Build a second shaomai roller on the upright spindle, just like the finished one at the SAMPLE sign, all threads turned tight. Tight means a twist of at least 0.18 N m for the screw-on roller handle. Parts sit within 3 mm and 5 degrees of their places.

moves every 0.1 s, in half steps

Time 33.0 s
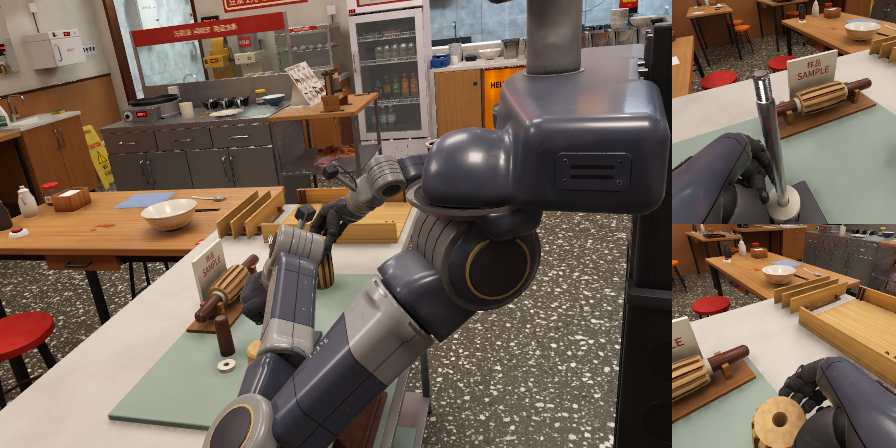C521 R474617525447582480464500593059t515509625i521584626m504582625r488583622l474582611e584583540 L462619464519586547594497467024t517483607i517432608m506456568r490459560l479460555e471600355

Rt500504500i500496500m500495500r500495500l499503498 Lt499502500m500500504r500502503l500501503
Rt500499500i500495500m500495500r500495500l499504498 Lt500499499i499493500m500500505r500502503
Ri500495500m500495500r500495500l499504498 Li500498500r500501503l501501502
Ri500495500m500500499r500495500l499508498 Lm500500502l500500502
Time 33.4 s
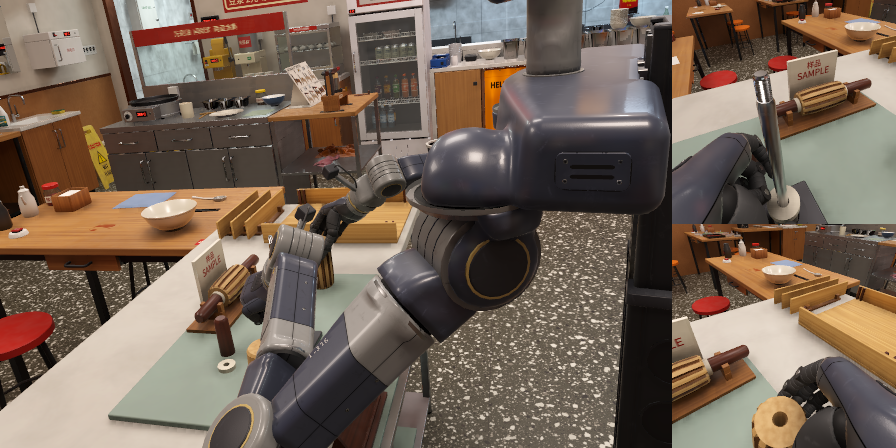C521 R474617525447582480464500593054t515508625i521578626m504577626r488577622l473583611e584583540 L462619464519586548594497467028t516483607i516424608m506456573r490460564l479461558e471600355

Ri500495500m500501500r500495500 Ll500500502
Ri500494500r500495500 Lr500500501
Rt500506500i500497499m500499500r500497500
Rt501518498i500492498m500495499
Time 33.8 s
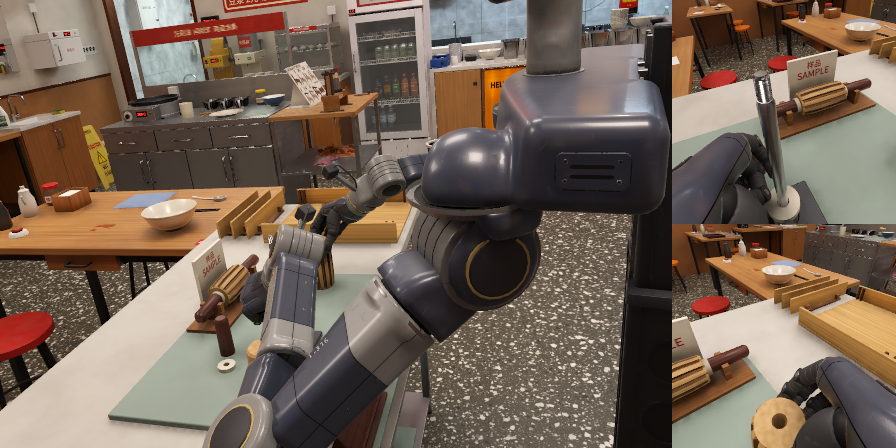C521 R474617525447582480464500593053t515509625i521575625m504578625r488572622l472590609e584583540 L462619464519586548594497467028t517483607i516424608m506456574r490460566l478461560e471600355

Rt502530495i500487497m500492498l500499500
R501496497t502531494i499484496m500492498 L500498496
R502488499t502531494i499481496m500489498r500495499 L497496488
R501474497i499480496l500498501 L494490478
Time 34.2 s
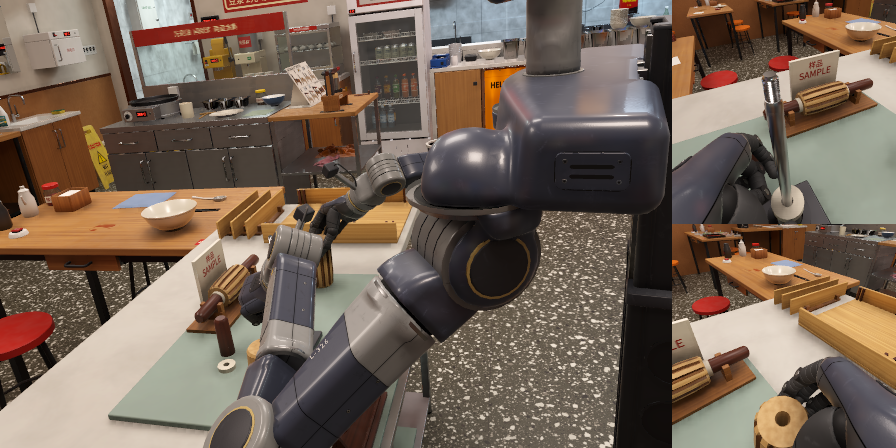C521 R474616525447582480464500593048t515512624i521575625m504577625r487571622l472589609e584582540 L461619462519586548594497467028t517483607i516424608m506456574r490460566l478461560e472600354

R501456497e492472511 L488472466e497482470
R502438495e489460514 L480462458500502500500
R499422478500492500500i499482496l500501500e482454513 L458478458500510500500
R495414456500482500500e477450513 L436506462501518502500
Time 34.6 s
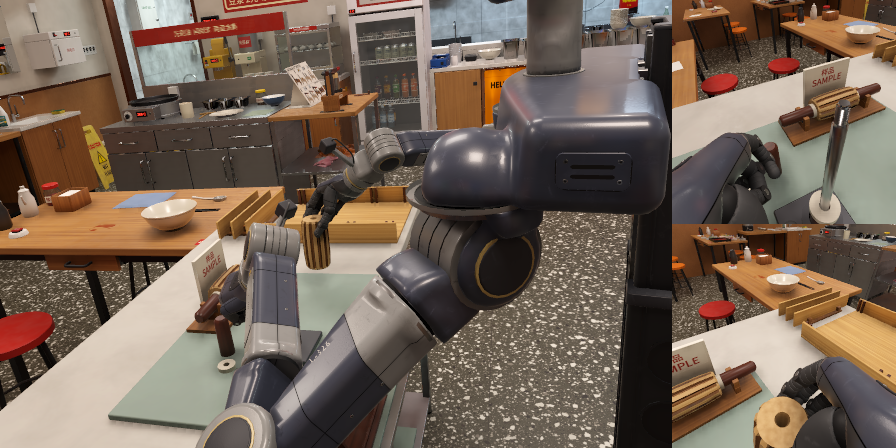C521 R474601522448582477461500592048t516512624i521574626m503576625r487570621l472587610e582575542 L454614454522586546592497462028t517483607i516424608m506456574r490460566l478461560e472595346

R491416438500474500500e472452511 L422534470501524502500
R488422428500470500500e469456510 L420552480501526502500
R488428422500468500500e461456505 L425554487502524504500
R489428421500468500500e457458503 L436548490502520504500
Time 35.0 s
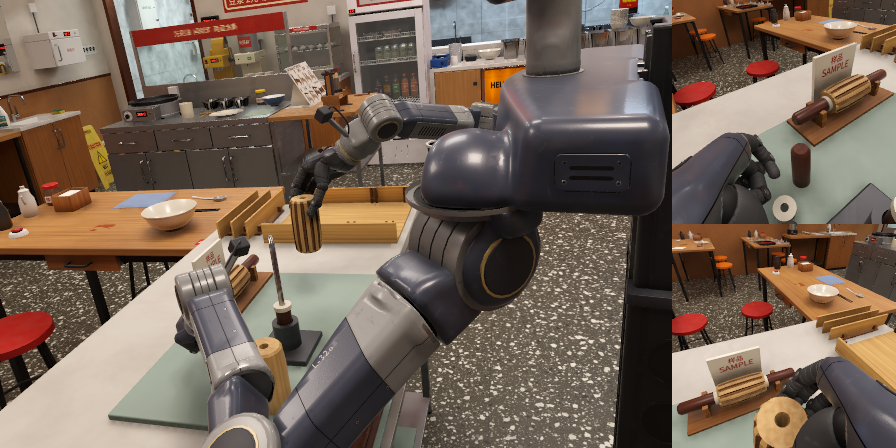C521 R472585506455583467441500581048t516512624i521574626m503576625r487570621l472588610e575564544 L437625450528586542584499446028t516483607i516424608m506456574r490460566l478461560e474594341

R490428423501468502500e455458499 L456536492501514502500
R490428423500468500500 L475522494501510502500
R489428421500468500500 L489508496
R488428422498468501500
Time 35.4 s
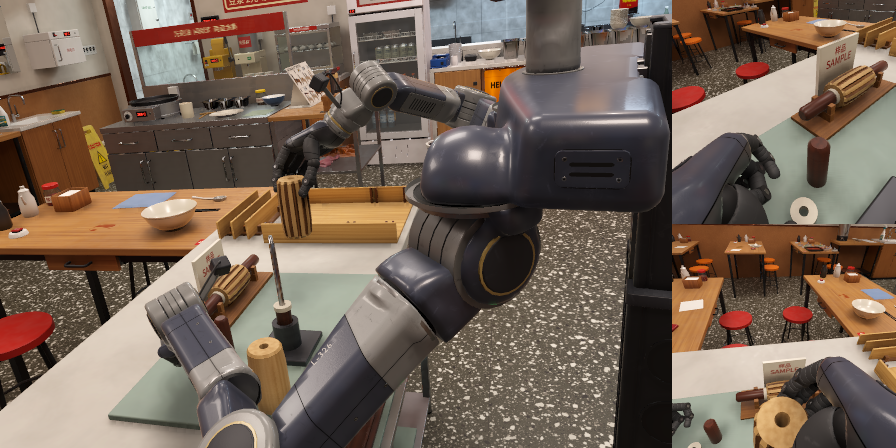C521 R470569488464583457423500564048t516512624i521574626m503576625r487570621l472588610e564555544 L432629449531586541580500441028t516483607i516424608m506456574r490460566l478461560e473594342

R490432427498470501500t501531494e448464487
R492440435500474500500e455466488
R495456452501482502500e464478488 L502498499
R497472470498488501500e480490494
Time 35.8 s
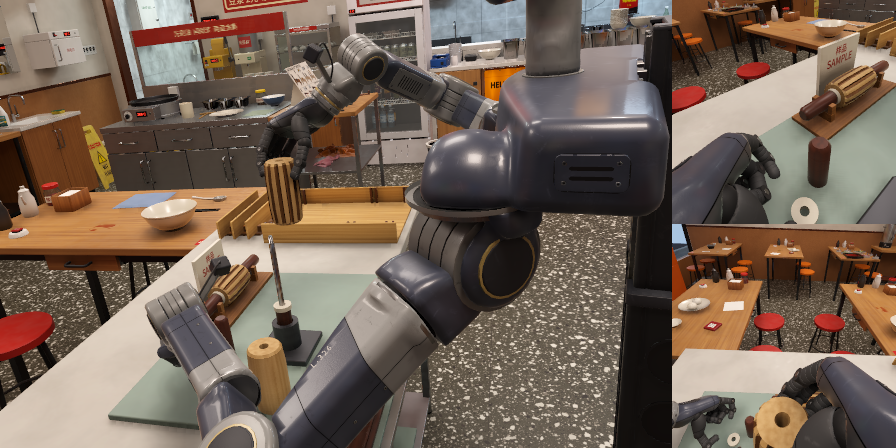C521 R468558475472583452413500550048t515512624i521574626m503576625r487570621l472588610e554548541 L432629449530586541581500441028t516483607i516424608m506456574r490460566l478461560e473594342

R499486487498494501500
R501494497
hold
hold
Rt500531493m501490497
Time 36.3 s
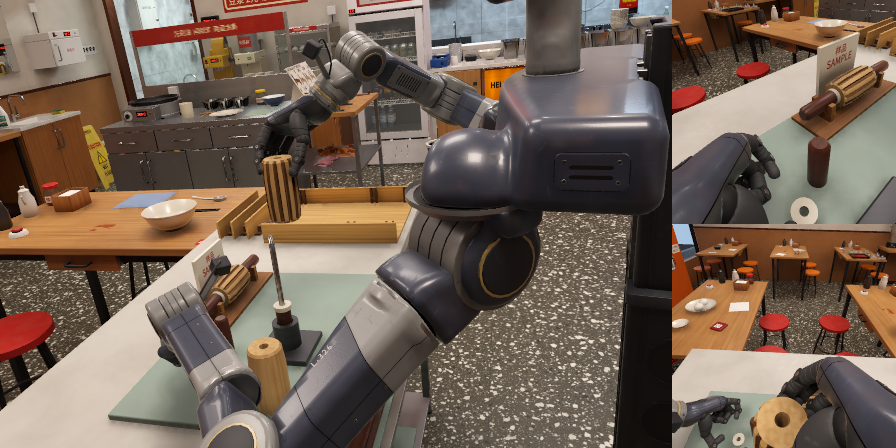C521 R468557474473582450412500548048t515512624i521574626m503576625r487570621l472588610e553548541 L432629449530586541581500441028t516483607i516424608m506456574r490460566l478461560e473594342

hold
hold
R504500500
hold
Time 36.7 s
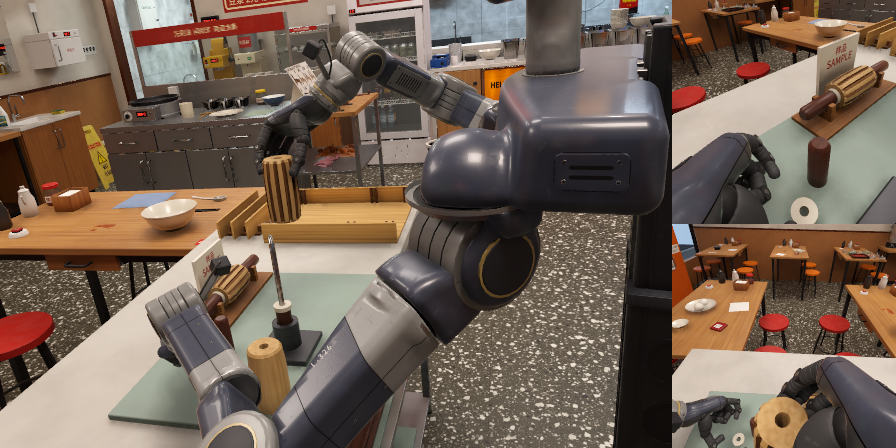C521 R468557475473582450413500548048t515512624i521574626m504576625r487570621l472588610e553548541 L432629449530586541581500441028t516483607i516424608m506456574r490460566l478461560e473594342

hold
hold
R497498488 L504508505
R492498479502500499500 L509518509
R486500469 L513532514
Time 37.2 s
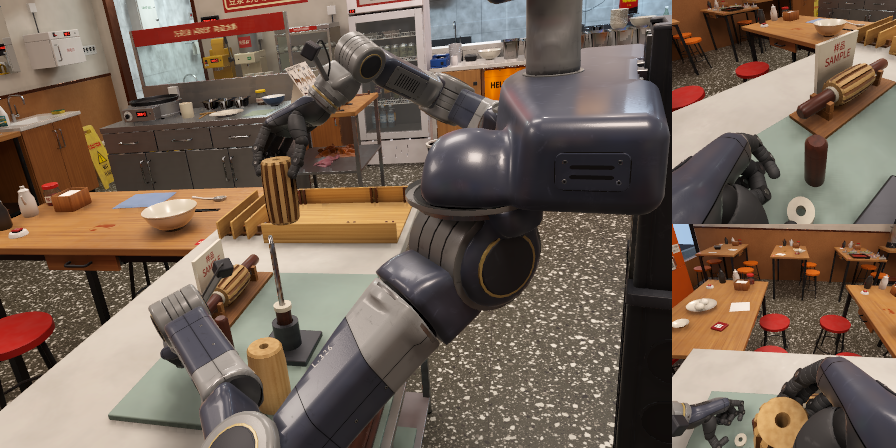C521 R467557473473583451413500548048t515512624i521574626m504576625r487570621l472588610e551547540 L433631450530586541581500441028t516483607i516424608m506456574r490460566l478461560e474595343

R482502462502500499500 L515542517
R481502460504500498500 L514538516
R483502464 L510528511
R487506473502500499500 L505520506
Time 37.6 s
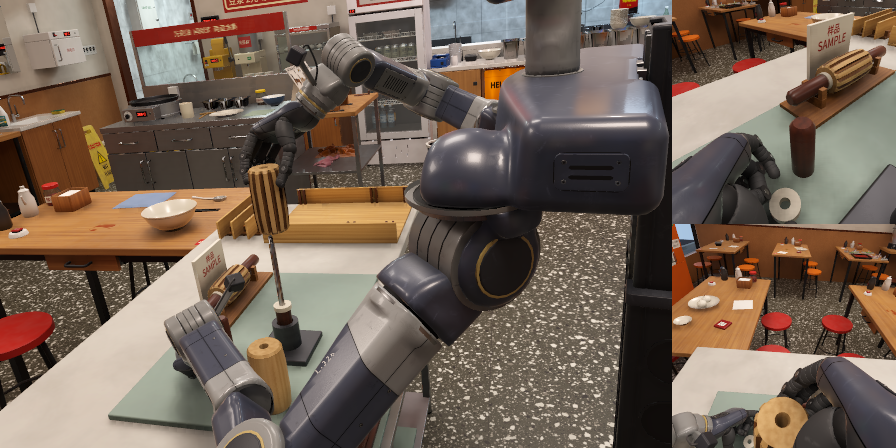C521 R462559464474584452412500548048t515512624i521574626m504576625r487570621l472588610e543543536 L435639453530586541581500441028t516483607i516424608m506456574r490460566l478461560e475599346

R495510485e488494493 L503514501
R499512494
R502510499 L504504498
R503508501 Lt499500500
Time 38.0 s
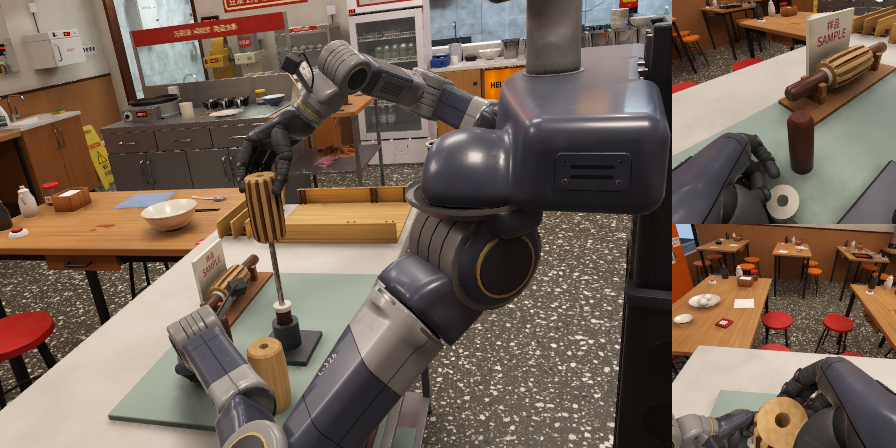C521 R461561462474584453412500548048t515512624i521574626m504576625r487570621l472588610e541543535 L435641454530586541581500441027t517482606i516424607m506456574r490460566l478461560e476600346

hold
hold
hold
R502508499 Lt498501500i499500501
R502522499
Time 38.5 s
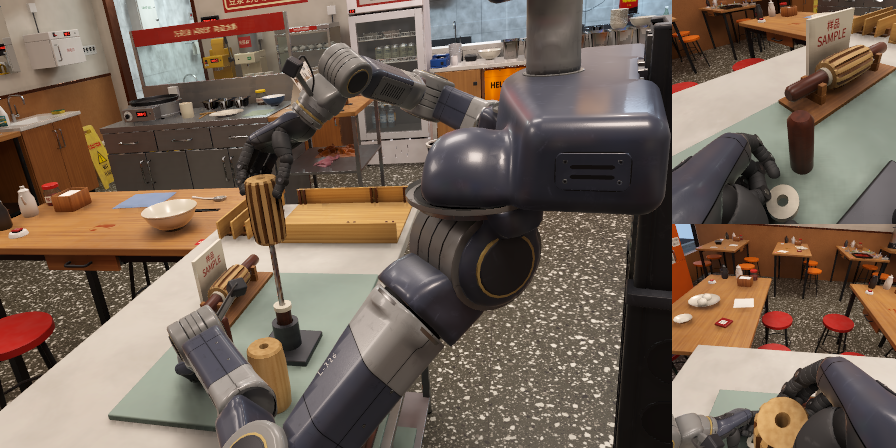C521 R461563462474584453413500548048t515512624i521574626m504576625r487570621l472588610e541544535 L435641454530586541581500441027t517482606i516424607m506456574r490460566l478461560e476600346

R502542499
R502558499e503532505
R502568499e504530505
R502568499
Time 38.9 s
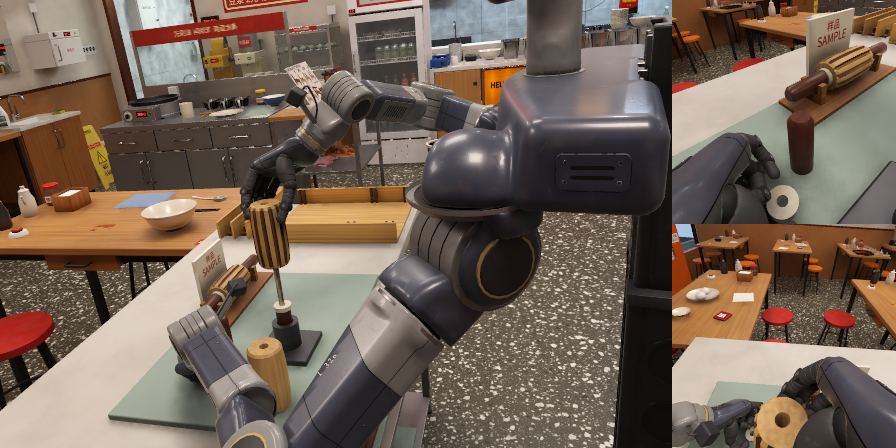C521 R461575462474584453412500548048t515512624i521574626m504576625r487570621l472588610e542550537 L435641454530586541581500441027t516483606i516424607m506456574r490460566l478461560e476600346

R502568499
R502566499
R504552498e504526500 Lt498501500i499499500
R503536501
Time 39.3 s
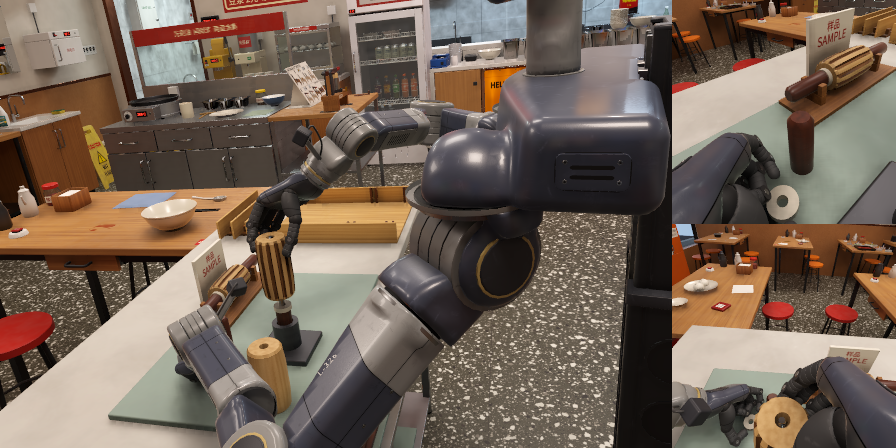C521 R461589462474584453412500548048t515512624i521574626m504576625r487570621l472588610e543558537 L435641454530586541581500441027t516483606i516424607m506456574r490460566l478461560e476600346

R503524501
R502518499 Li499499501
hold
hold
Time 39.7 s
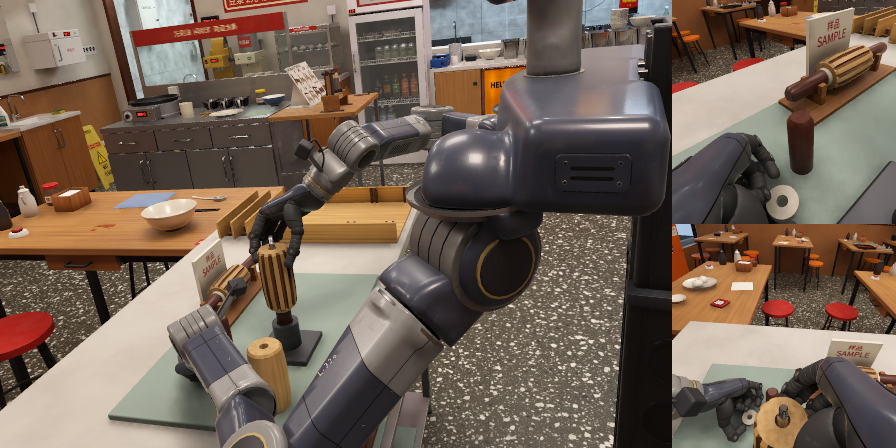C521 R461593462474584453412500548048t515512624i521574626m504576625r487570621l472588610e543561538 L435641454530586541581500441027t516482606i516424608m506456574r490460566l478461560e476600346

hold
R502500499t501516498i499491498m501495499r500498500 Lt500496500i500505500
Rt500499500i500499500m500499500r500499500l500501500
Rt500499500i500502500m500501500r500502500 Li501505500
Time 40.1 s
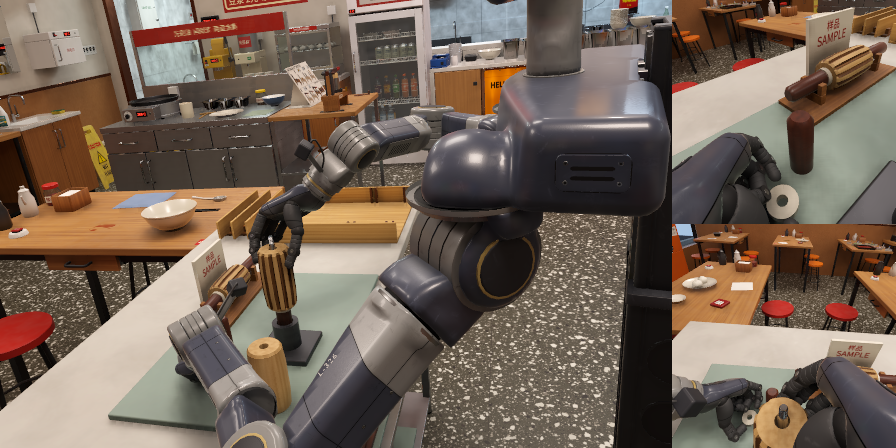C521 R461593462474584453412500548051t515509624i521574626m504576625r487570622l472588610e543561538 L435641454530586541581500441023t517480606i517428607m506456574r490460566l478461560e476600346

Rt500498500i500503500m500503500r500503500l500503499 Lt500497500i501505500
Rt500498500i500504500m500504500r500505500l500504499 Lt500497500i501505500
Rt500494500i500510500m500508500r500512500l500507497 Li500505500
Rt500490500i500515500m500513500r500518500l500508496 Lt499497500i500505500
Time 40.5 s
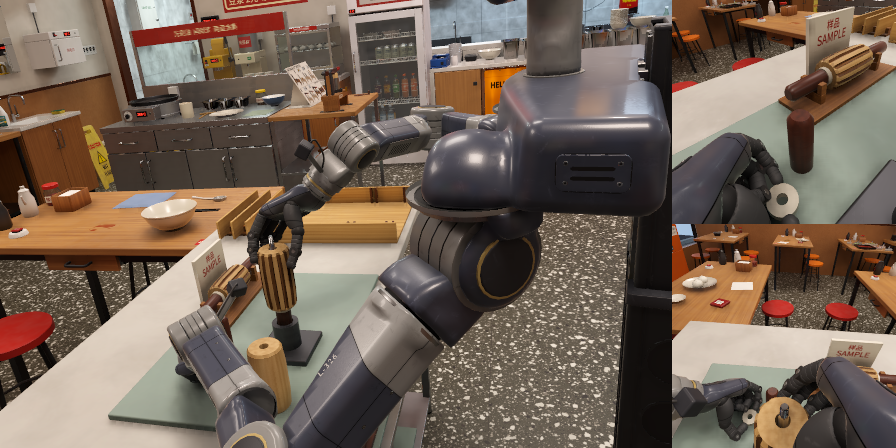C521 R461593462474584453412500548059t515507624i521580626m504581625r487576622l472592608e543561538 L435641453530586541581500441019t518478606i517433607m506456574r490460566l478461560e476600346

Rt500494500l500507497 Lt499500500i499500500
Rr500510500 L502502499t499498499i500502499m500500499r500499499l501500499
Lt499497499i500503499m500500497r500500497l501500497
R504494503l499500500
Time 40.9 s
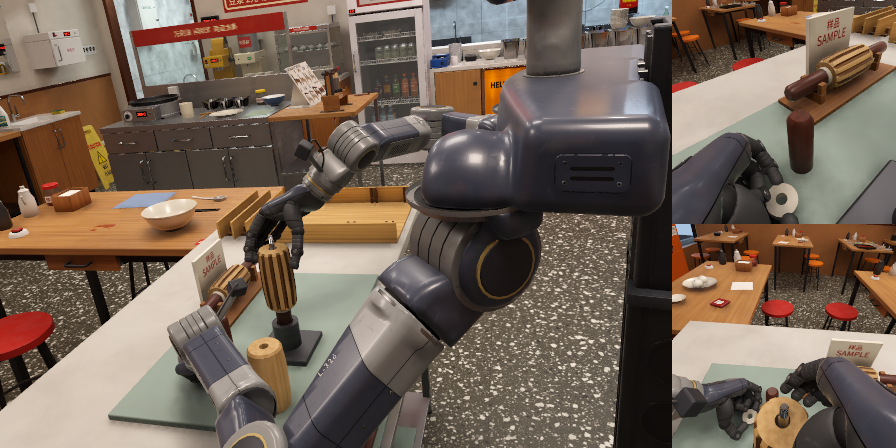C521 R461593462474584453412500548076t515501624i521592626m504592625r487593622l473597606e543561538 L435641454530586541581500441017t518476606i517434607m506456572r490460564l479461558e476600346

R508484507l500498501 Lt500497500i501504499m500500497r500500497l501500497
R510472513l500497501 Lm500500497r500500497l501500498
R512462521e519478509
R520454533498498501500e538480515 Lm500500497r500500497l500500498
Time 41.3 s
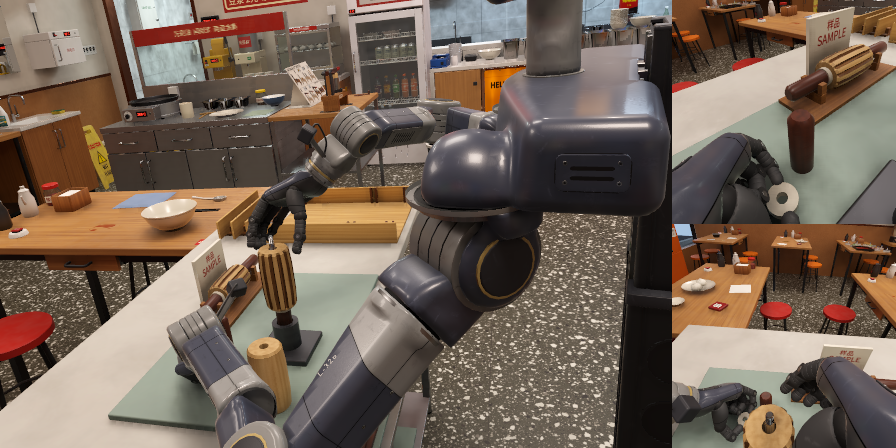C521 R463587466474584453412500548076t515501624i521592626m504592625r487593622l473594607e546558539 L435641453530586541581500441016t519476607i518433607m506456569r490460561l479461555e476600346

R528450546495494503500t500501500l500499500e564494523
R533470555487490506500l500499501e586530524 Lt498498499m500500497r500499498l500499498
R533506557479486508500l500498501e604572520
R532530554476482509500l500499501e604594504
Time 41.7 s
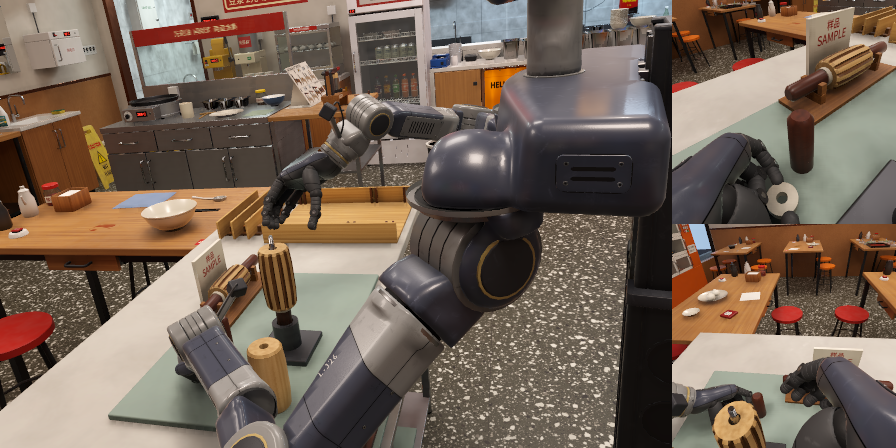C521 R470583478475577441409501541075t515501624i521592626m504592625r487593622l472592608e564564544 L435641453530586541581500441016t518475606i518433608m506456565r491460558l479460553e476600346

R528536546476482511500l500501500e592592490 Lm500499499r499499499l500499499
R521530536483486510500e567574484
R516522524487492506500e539550484
R507512510493496503500e518524491
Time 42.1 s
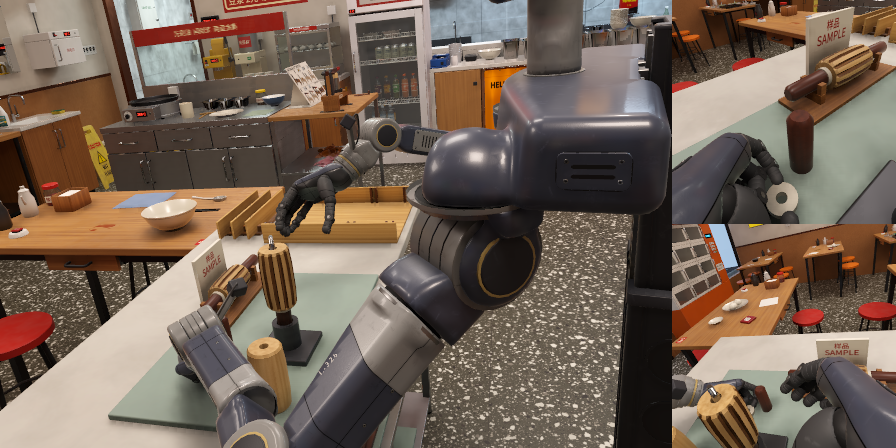C521 R474589484476567430405500532075t515501624i521592626m504592625r487593622l473593608e580580541 L435641454530586541581500441016t518475606i518433608m506455565r490459558l478459552e476600346

R502504504e505506497
Re500502500
hold
hold
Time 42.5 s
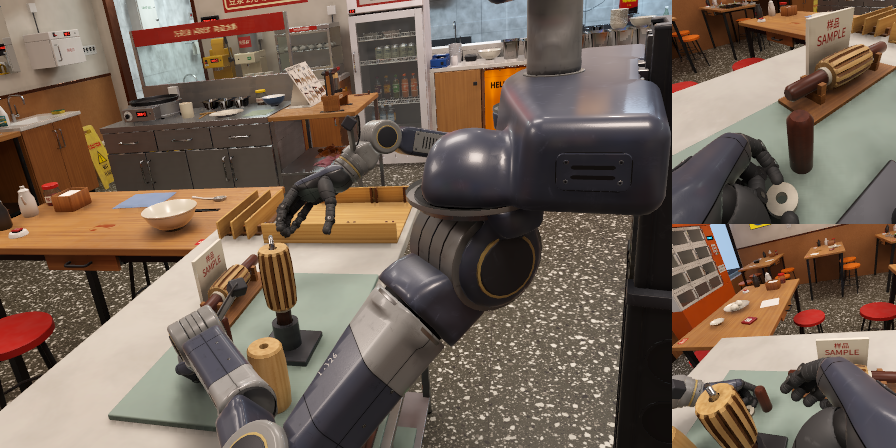C521 R474589485476567429405500532075t515501624i521592626m504592625r487593622l473593608e581581541 L435641454530586541581500441016t518475606i518433608m506455565r490459558l478459552e476600346

L502494499
L502488499
L502480499t499499499i500504499r500499500
L502472499t500500499i500503499m500500501r500499501l500500501
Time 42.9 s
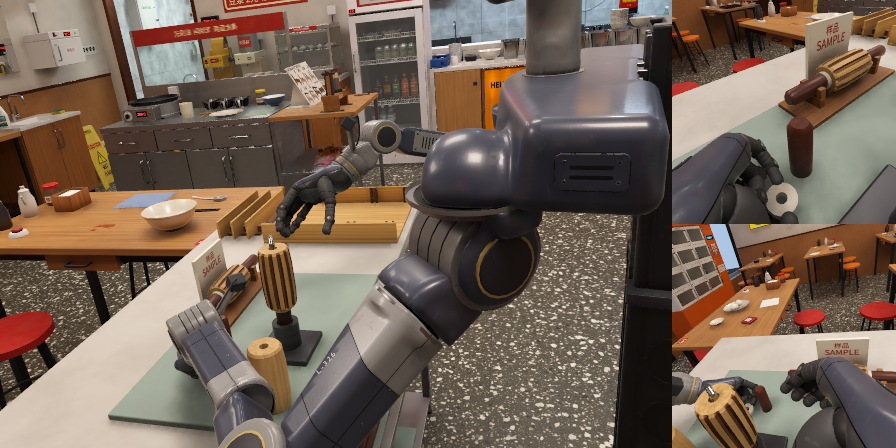C521 R474589485476567429405500532075t515501624i521592626m504592625r487593622l473593608e581581541 L435638454530586541581500441016t517475607i517433608m506455565r490458558l478459552e475600346

L503454496m500501502e486476493
L508436494500498500500r500500502l500501502e484468490
L518420487500494500500m500500502e488468484
L528408480500492500500e492468477
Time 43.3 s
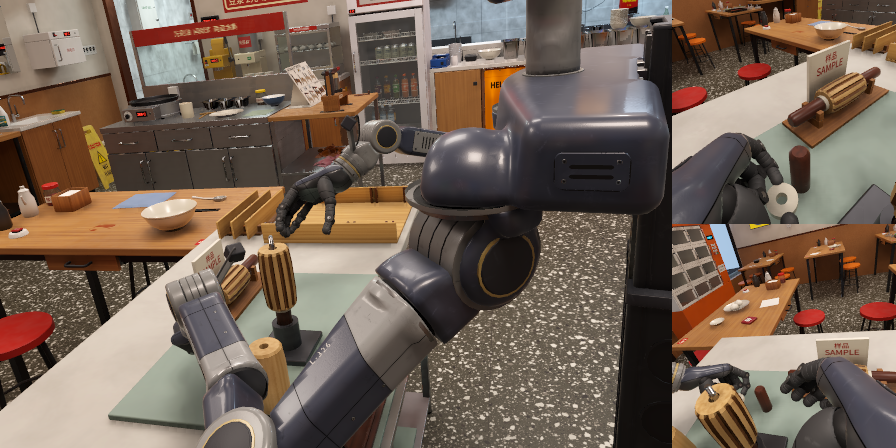C521 R474589485476567429405500532075t515501624i521592626m504592625r487593622l473593608e581581541 L438623452529586542582500443016t518476606i517433608m506456567r490458560l478460554e473594343

L533404476500490500500e492464477
L533404476500490500500e491460480
L535406477500490500500l501500500e490458483
L535406477500490500500t499498499i500504499e487454486
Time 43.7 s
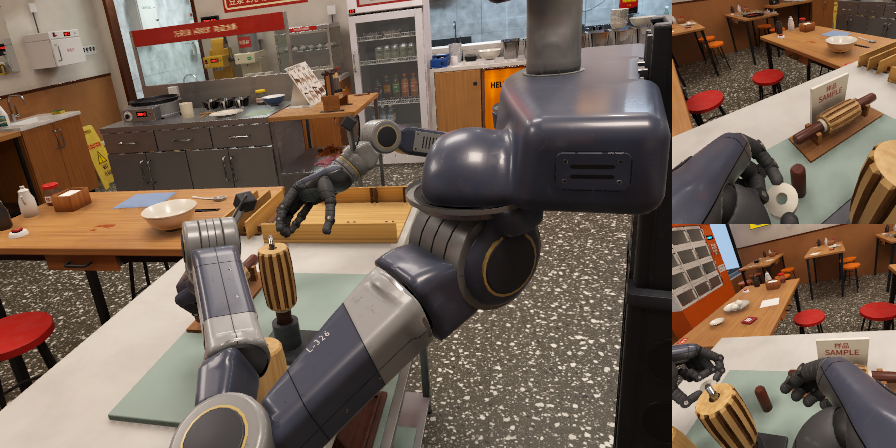C521 R474589485476567429405500532075t515501624i521592626m504592625r487593622l473593608e581581541 L445602447525586544587501450017t518476606i517433608m506456567r490458560l478460554e471585338

L535404477499490498500t500497499i501505499m500500499r500500499l501499499e484450490
L537404480499488498500m500500498e481442498
L544410495500486500500r500499498l500499499e476438514
L549422515500486500500l500500499e468438531
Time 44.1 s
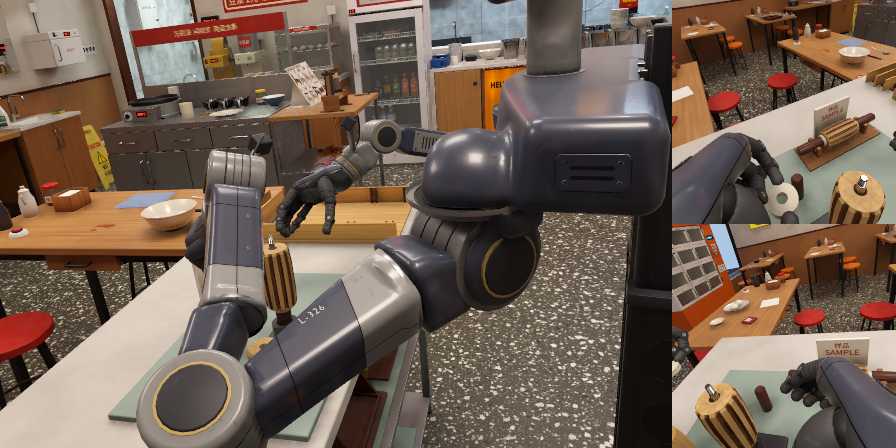C521 R474589485476567429405500532075t515501624i521592626m504592625r487593622l473593608e581581541 L452584444521586546591500458016t518475607i518433608m506456566r490458559l479459553e467573337

L545456543502488499500m500500499l500500499e465446552
L534494563500490500500
R502500499 L523510553499494498500t499498499
L515508533500496500500t499499499i500504498m500500501l500500501
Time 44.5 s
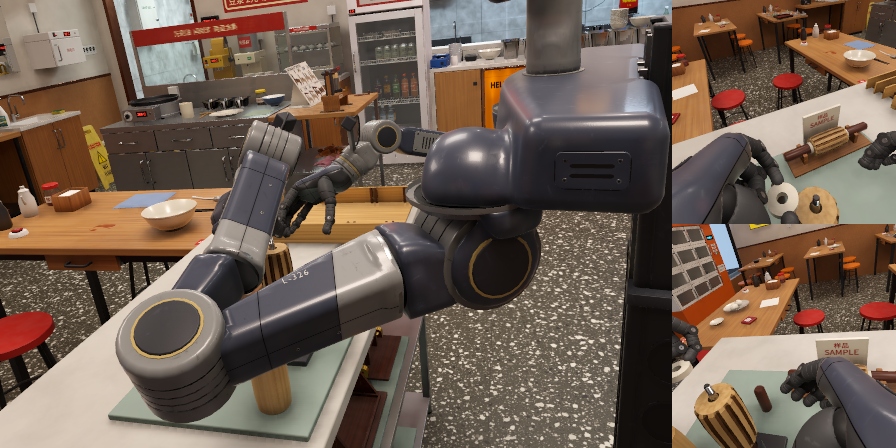C521 R474589485476567429405500532075t515501624i521592626m504592625r487593622l473593608e581581541 L459580456518586547594499466016t518475607i518433608m506456565r490458558l478459553e460565349

L508504512m500500502r500501501
Lr500501502l501501502
Lm500500502
hold
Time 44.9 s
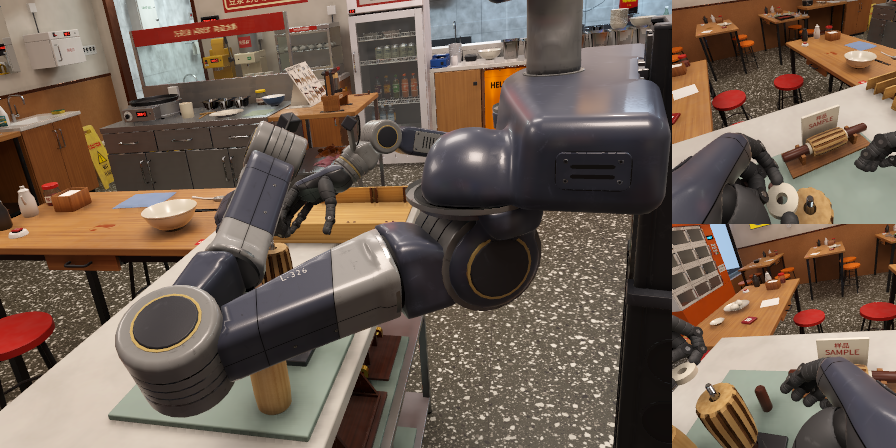C521 R474589484476567429405500532075t515501624i521592626m504592625r487593622l473593608e581581541 L460581456517586548594500466016t518475607i517433608m506456567r490459560l479460554e459565351

L501500502
L504502509502500499500
L509504515
L514506524504500498500
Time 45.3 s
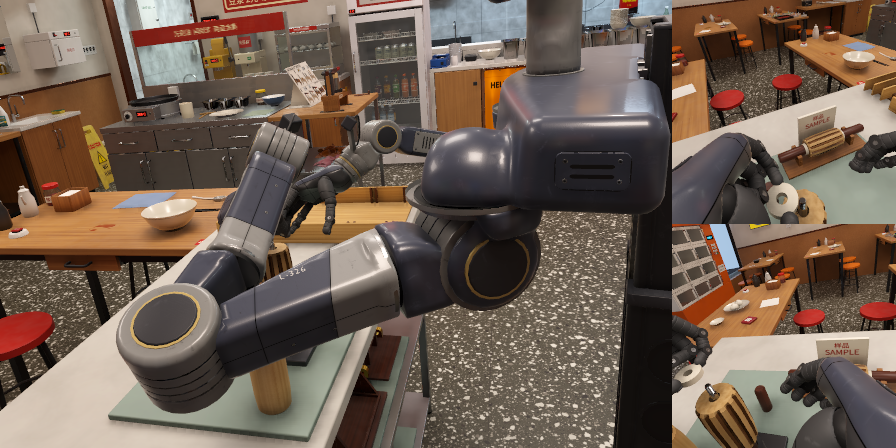C521 R474589485476567429405500532075t515501624i521592626m504592625r487593622l473593608e581581541 L460581459517586548594500466016t518475607i517433608m506456568r490459560l479460555e459565353

L514510531
L510512522504500498500
L506514508e501504506
L503516501
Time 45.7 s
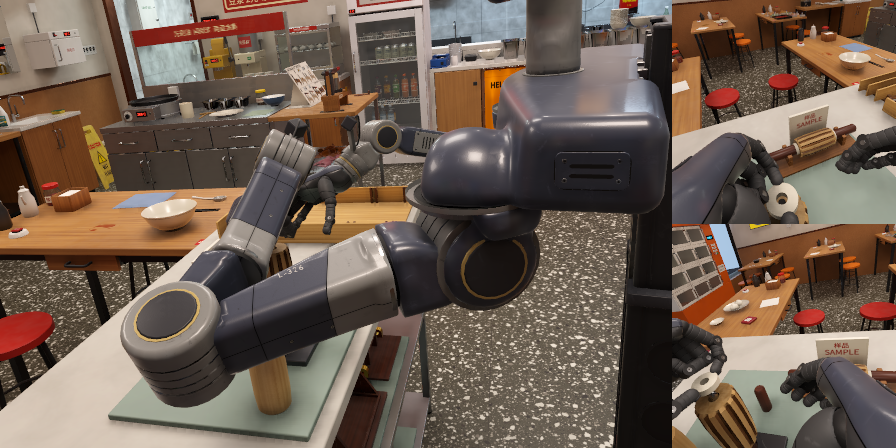C521 R474589485476567429405500532075t515501624i521592626m504592625r487593622l473593608e581581541 L462585464518585550594499466016t518475607i517433608m506456568r490459560l479460555e458567357

L501516497
L501516497
L502516499
L502514499
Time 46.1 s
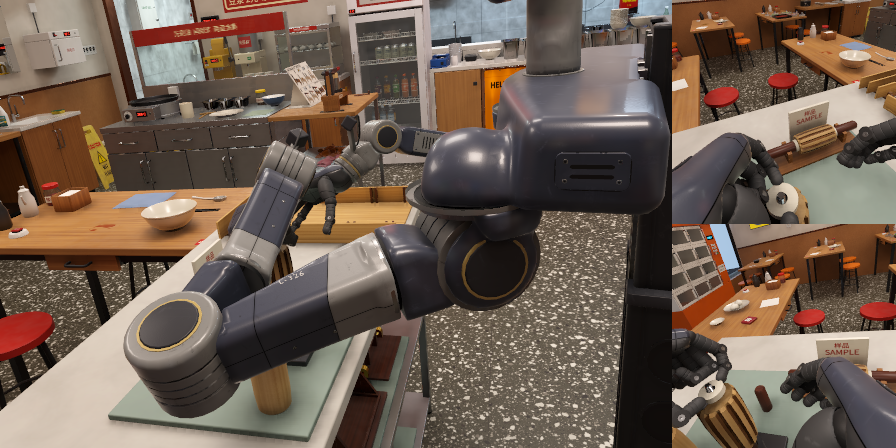C521 R474589485476567429405500532075t515501624i521592626m504592625r487593622l473593608e581581541 L462588464518584550594500466016t518475607i517433608m506456568r490459560l479460555e458569356

L501512497
L501508497
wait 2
Lt499500500i500502500
Lt500500501i500501500
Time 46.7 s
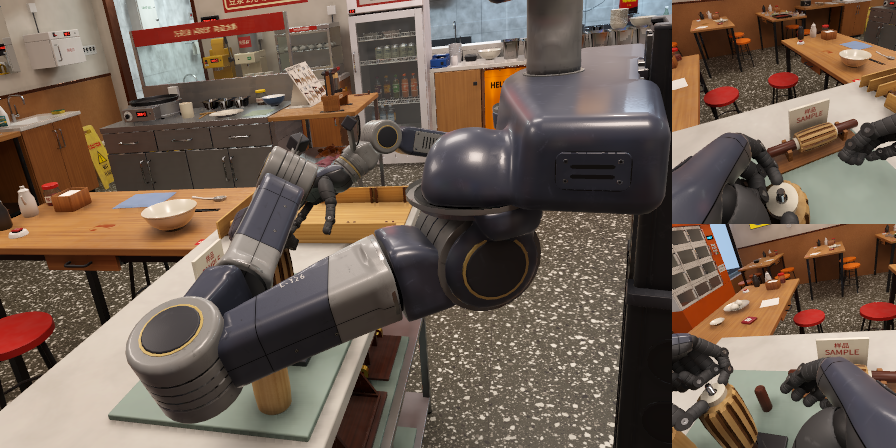C521 R474589485476567429405500532075t515501624i521592626m504592625r487593622l473593608e581581541 L462590464518585550594500466016t518475607i517433608m506456568r490459560l479460555e459570356

Lt500502500i500498500
Lt500503500i500497500
Lt499505501i499496500
Lt498507501i499491500m500500502r500500502l500500501
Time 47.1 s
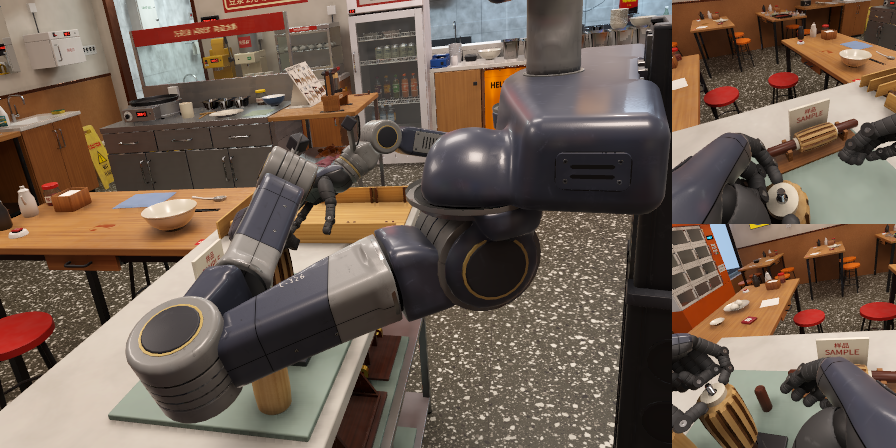C521 R474589485476567429405500532075t515501624i521592626m504592625r487593622l473593608e581581541 L462590464518585550594500466019t518478607i517431607m506456568r490459560l479460555e459570356

Lt497507501i499490500m500501504r500501503l500501502
Lt497506500i499492500m500501505r500502503l500501503
Lt496504499i500499500r500501503
Lm500500502l500500502
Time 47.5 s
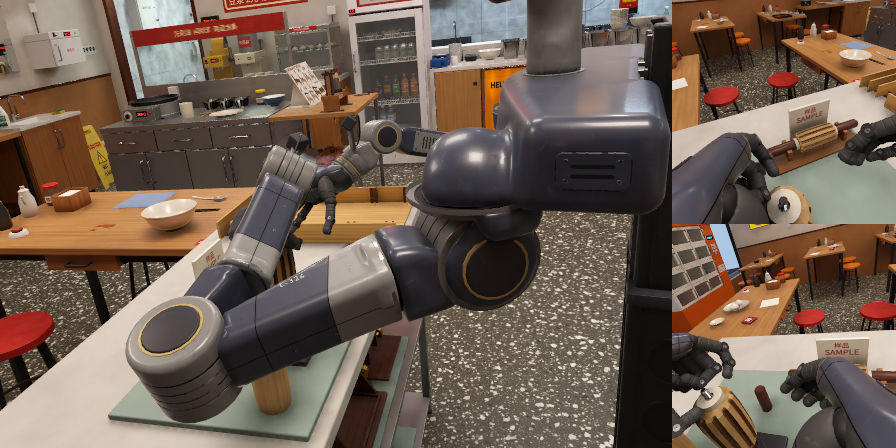C521 R474589485476567429405500532075t515501624i521592626m504592625r487593622l473593608e581581541 L462590464518584550594499466031t517485607i516421607m506457572r490460563l479461557e459570356

Lt498502499i500502500m500500501r500500502
Lt499501499r500500502l500500502
L501500493m500500501
L496498482
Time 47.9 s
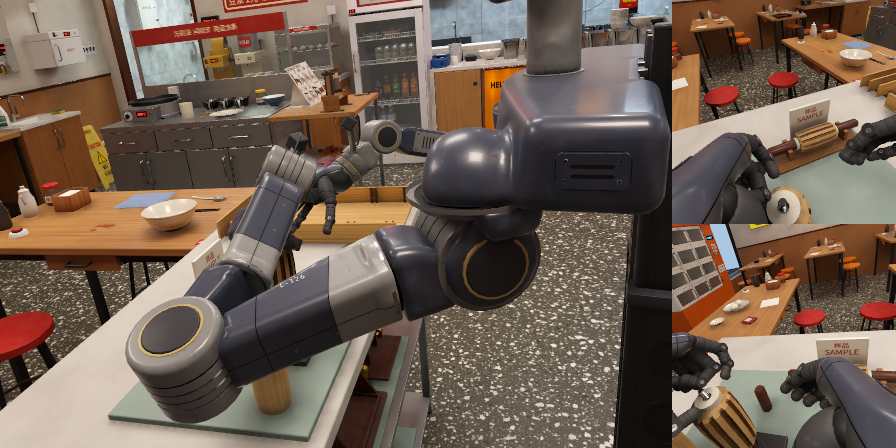C521 R474589485476567429405500532075t515501624i521592626m504592625r487593622l473593608e581581541 L462589463518585550594499466030t515485607i516423608m506457574r490460566l478461560e459570356

L491484471t499500499
L488464459e509480463
L482460462497508504500t501498499e508476461
L476472476493522508500
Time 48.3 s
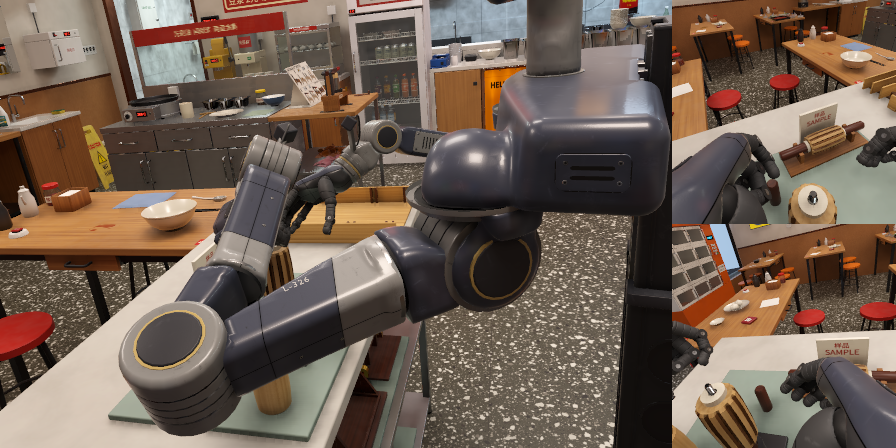C521 R474589484476567429405500532075t515501624i521592626m504592625r487593622l473593608e581581541 L458583455519586548593501462028t515483607i516423608m506457574r490460566l478461560e461567348

L472488491493530512500
L472500502493532514500
L477508507493532512500
L478512510491532513500
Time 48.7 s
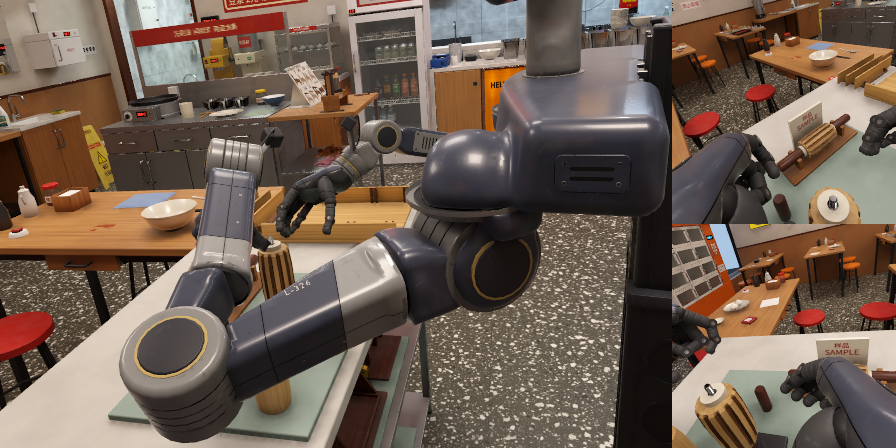C521 R474589485476567429405500532075t515501624i521592626m504592625r487593622l473593608e581581541 L452584456521590537580506441028t516483606i516423608m506457574r490460566l478461560e461568346

L479514512491532513500
L479514512493532512500e495500513
L478514510493532514500
L480514509493532514500
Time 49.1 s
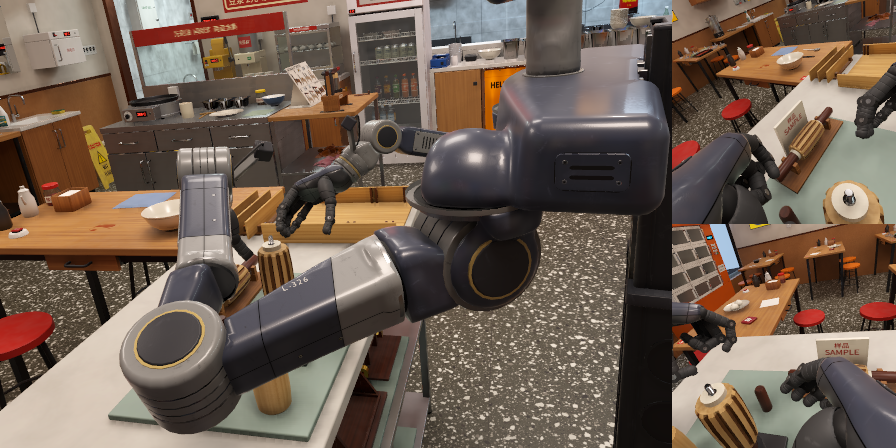C521 R474589485476567429405500532075t515501624i521592626m504592625r487593622l473593608e581581541 L447587458520594526562509422028t516483606i516423608m506457574r490460566l478461560e460568349

L481514511491530513500
L479512512491530513500
L479514512493532514500
L481514511493532514500
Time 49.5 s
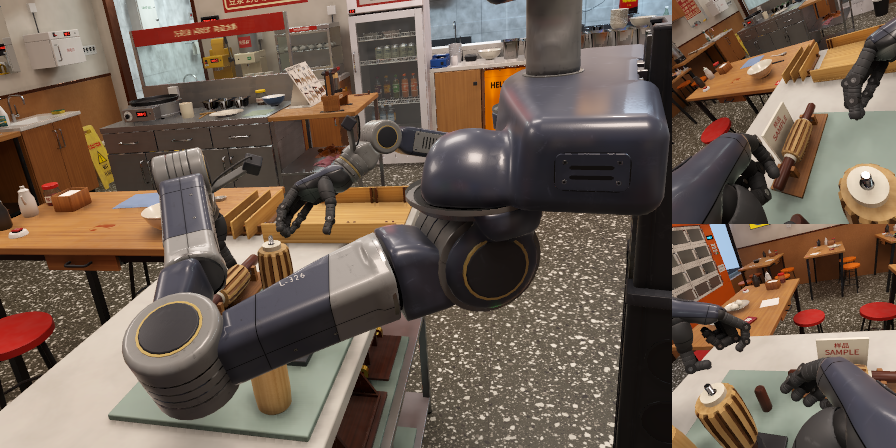C521 R474589485476567429405500532075t515501624i521592626m504592625r487593622l473593608e581581541 L442591461515597516541508409028t516483606i516423608m506457574r490460566l478461560e459569355

L480514509491532513500e492494530
L480512509491532513500e492490530
L481514511493532514500e493494532
L481514511493532514500
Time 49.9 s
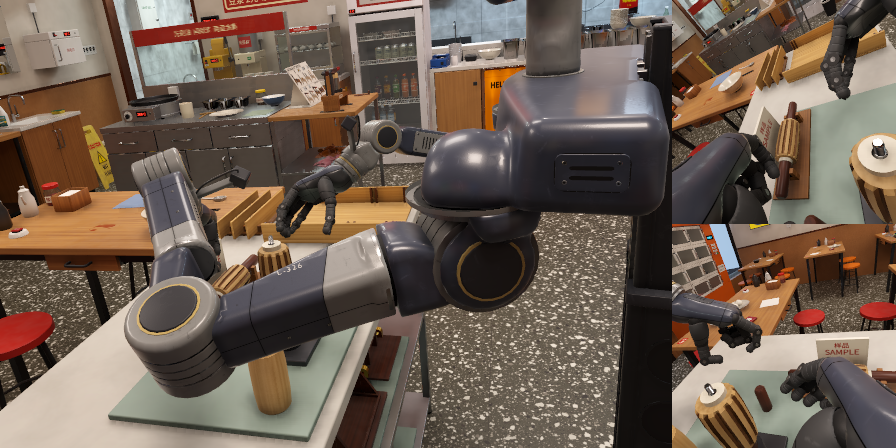C521 R474589485476567429405500532075t515501624i521592626m504592625r487593622l473593608e581581541 L437594463508599507517505402028t516483606i516423608m506457574r490460566l478461560e457568362

L480512509493530512500
L482512509493526512500
L487510506494522510500
L493506503496516506500
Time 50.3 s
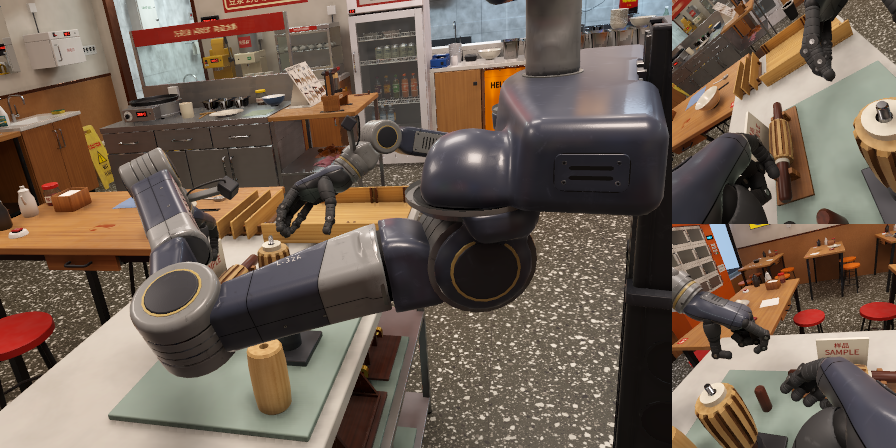C521 R474589485476567429405500532075t515501624i521592626m504592625r487593622l473593608e581581541 L433597465502600500498500400028t516483606i516423608m506457574r490460566l478461560e456567369

L496502502498508505500
L499500498499502503500
hold
hold
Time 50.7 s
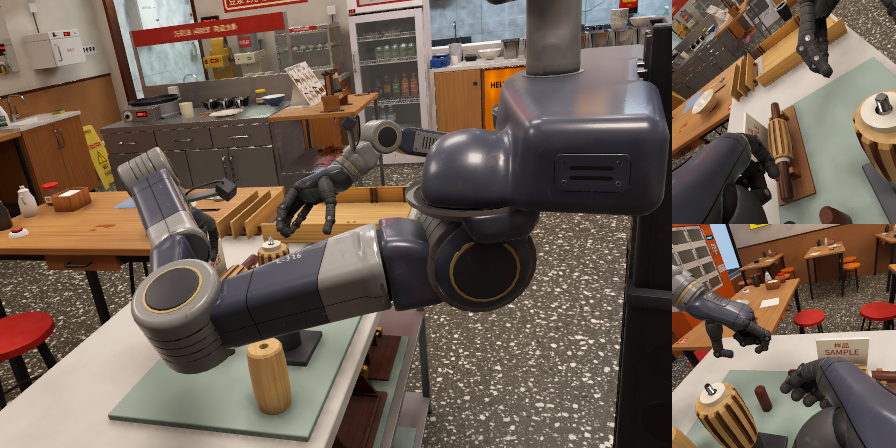C521 R474589485476567429405500532075t515501624i521592626m504592625r487593622l473593608e581581541 L432597465500600500496500400028t516483606i516423608m506457574r490460566l478461560e456567370

hold
Lt501500501i500499502m500500501
Lt502504508i500493510m500499511
Lt504514515i501482516m499490531
Lt499523515i505475513m499462546
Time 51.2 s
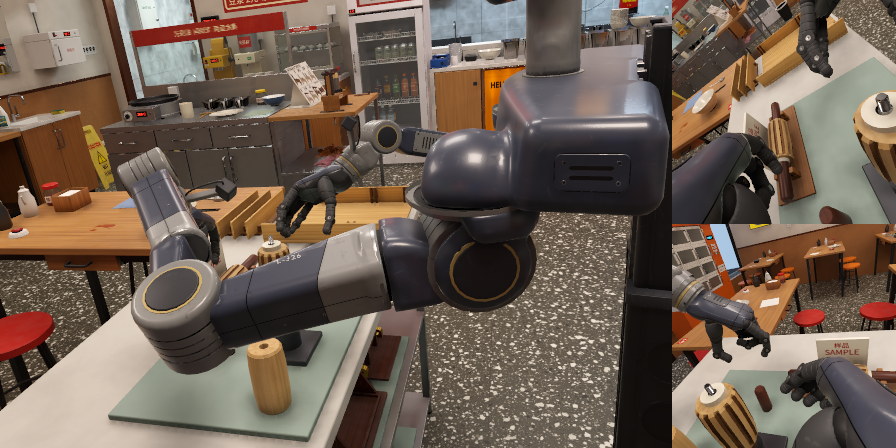C521 R474589485476567429405500532075t515501624i521592626m504592625r487593622l473593608e581581541 L432597465500600500496500400038t518488615i516414619m506456588r490460566l478461560e456567370

Lt497523508i506483506m501441537
Lt498514502m501456518
Lt499506500i504497500m501475502
Lt500503499m500489499
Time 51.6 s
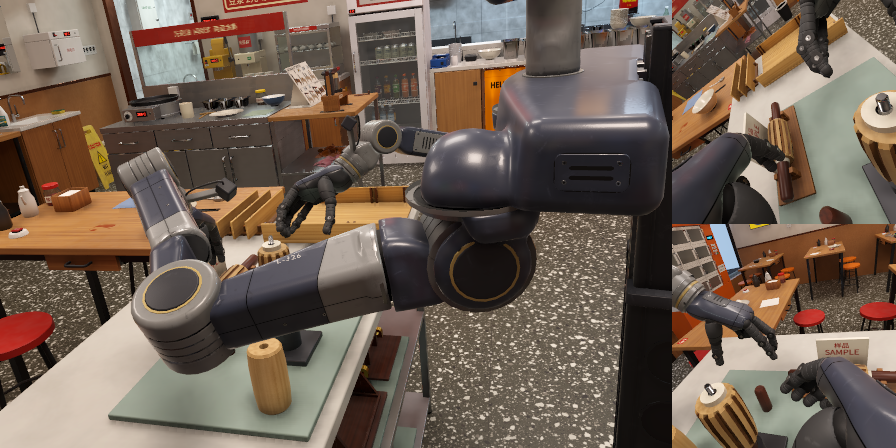C521 R474589485476567429405500532075t515501624i521592626m504592625r487593622l473593608e581581541 L432597465500600500496500400096t516511623i523395624m506399626r490460566l478461560e456567370

hold
hold
hold
L502508499t499493502i500506501m500504500
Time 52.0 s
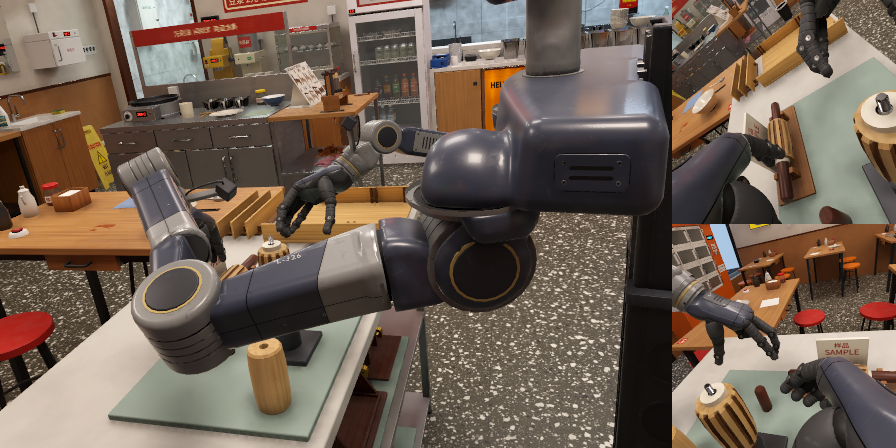C521 R474589485476567429405500532075t515501624i521592626m504592625r487593622l473593608e581581541 L432597465500600500496500400096t515512622i524394624m506394625r490460566l478461560e456567370

L502520499t499485502i500515501m500513500
L502536499i500514500m500513500
L501548497t500491500i500511500m500512500
L501542497i500512500m500512500e504516494
